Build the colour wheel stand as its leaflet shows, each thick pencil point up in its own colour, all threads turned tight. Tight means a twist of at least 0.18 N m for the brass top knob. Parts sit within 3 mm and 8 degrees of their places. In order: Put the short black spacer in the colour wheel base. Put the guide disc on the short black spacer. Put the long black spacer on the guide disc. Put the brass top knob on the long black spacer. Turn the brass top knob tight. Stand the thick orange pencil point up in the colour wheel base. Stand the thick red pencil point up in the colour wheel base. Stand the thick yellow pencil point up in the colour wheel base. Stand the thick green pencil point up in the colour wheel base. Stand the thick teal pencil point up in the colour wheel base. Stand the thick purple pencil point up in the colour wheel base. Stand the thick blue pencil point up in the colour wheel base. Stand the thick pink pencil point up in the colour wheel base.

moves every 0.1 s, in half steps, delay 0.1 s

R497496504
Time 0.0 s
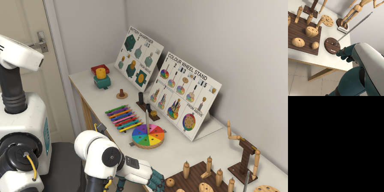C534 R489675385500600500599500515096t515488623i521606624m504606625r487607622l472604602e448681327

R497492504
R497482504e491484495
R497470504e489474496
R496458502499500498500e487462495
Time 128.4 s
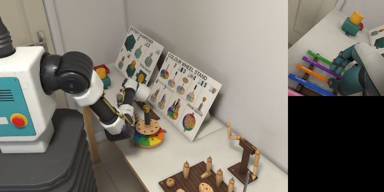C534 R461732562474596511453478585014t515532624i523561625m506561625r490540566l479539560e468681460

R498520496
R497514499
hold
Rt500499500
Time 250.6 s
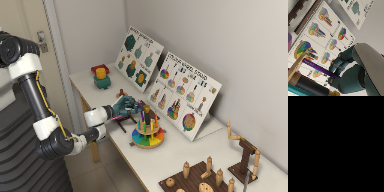C534 R486704522599514498502500600007t515535625i524558626m507557625r490541563l479540557e418668428

R505504506495500509500
R503512505498500505500
R499518503500500504500t501502499m499499499
R499524503499500503500
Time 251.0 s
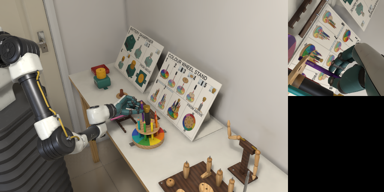C534 R487707523598520498502502600007t515535625i524558626m507557625r490541563l479540557e419668429

R499526503
R499526503
R499520503
R499512503
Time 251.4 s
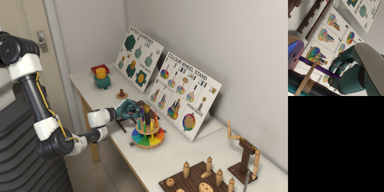C534 R487712523598521498502502600007t515535624i524558626m506557625r490541563l479540557e417670430

R499506503
R499502503
hold
hold
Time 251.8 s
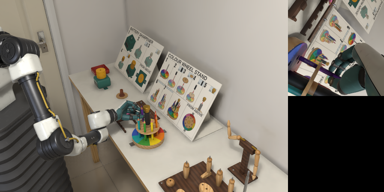C534 R487714523598521498502502600007t515535624i524558626m506557625r490541563l479540557e417671431

hold
R498498501497498499500t500502499m501500500
R498500501
R498502501
R499504503
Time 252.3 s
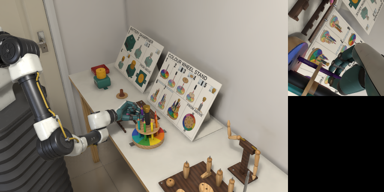C534 R487714523598520499501503600007t515535624i524558626m507557625r490541563l479540557e417671431

R499506503
R499508503
R499502503
R499494503
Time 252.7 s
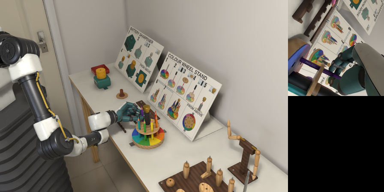C534 R487716523598520499501503600007t515535624i524558626m507557625r490541563l479540557e417671431

hold
hold
R499496503
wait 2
R497498499505502496500
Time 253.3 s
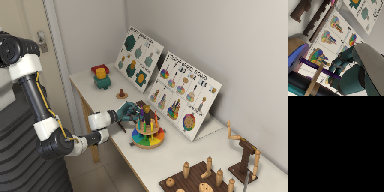C534 R487715523598521499501503600007t515535624i524558626m507557625r490541563l479540557e417671431

R497498499509504491500
R496500500509502491500
R496500502505500493500t500501500
hold
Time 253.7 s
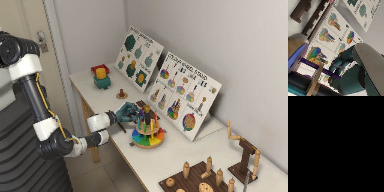C534 R487715522599516498502499600007t515535624i524558626m507557625r490541563l479540557e416672432

R497498504t500499500i500501500m500501500
R488494503t500497500i500504500m500504500
R477490502
R473478500498500505500t500499500i500504500m500503500r500500501
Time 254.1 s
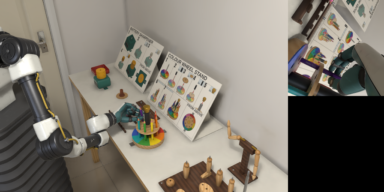C534 R486715522599515498502498600010t515534624i524559626m507559625r490541563l479540557e416672432

R477468498495500509500t500504500i500496500m499497500r500499503l500499502
R481460498496500511500t500502500i500497500m499498500r500499502
R485462496496500511500t500503500i500495500m500496500r500500502
R493474499i499498500m500499500r499500500
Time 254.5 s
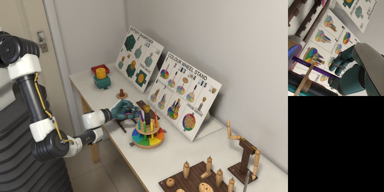C534 R482710521598520498502500600009t515535624i524559626m506559625r490540566l479539559e414670428

R502488504i500499500m500499500
R510496506i500498499m500499499r500500499
R511496508i500500499m500499500r501500500
R511496508
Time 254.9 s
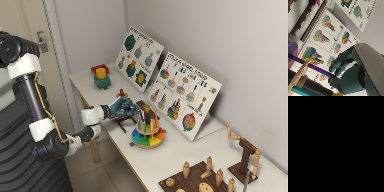C534 R482707521597523498502501600006t515536624i524557626m506557625r490540566l478539559e415669427

R511498508i500501500r500500501
R510498506
R510498506
hold
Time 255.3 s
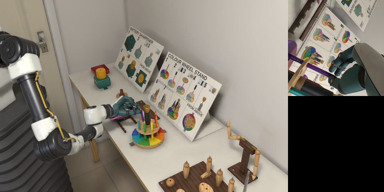C534 R484707522597522498502500600006t515536624i524557625m506557625r490540566l479539559e416669428

hold
R499498503
hold
hold
R502498504
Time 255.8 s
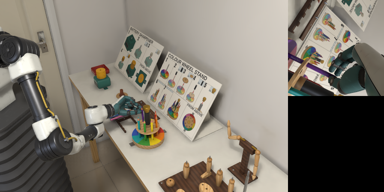C534 R485707523597523498502500600005t515536624i524557625m506557625r490540566l479539559e417669428

hold
R503496505
R503496505
R504498505
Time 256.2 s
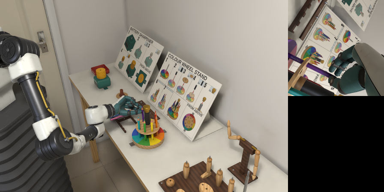C534 R485707523597523498502500600005t515536624i524557625m506557625r490540566l479539559e417669428

R504498505
R504498505
R503496505
R495488504
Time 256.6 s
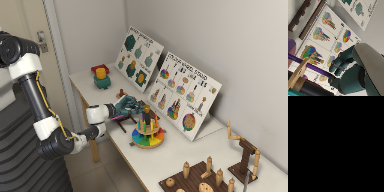C534 R487707523597523498502500600005t515536624i524557625m506557625r490540566l479539559e418669429

R487476504
R481470502
R481472502
R487482502
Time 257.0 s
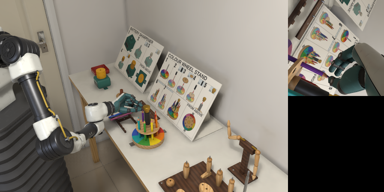C534 R485703524597523498502500600005t515536624i524557625m506557625r490540566l479539559e418668428

hold
hold
hold
R491494509498500505500
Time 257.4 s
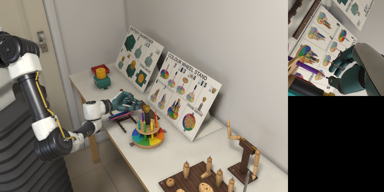C534 R483701523597523498502501600005t515536624i524557625m506557625r490540566l479539559e417668427

R483492515494500512500t500495500i500505500m500505500
R476496525492498520500
R476504529488498526500t500496500
R479508535486496531500
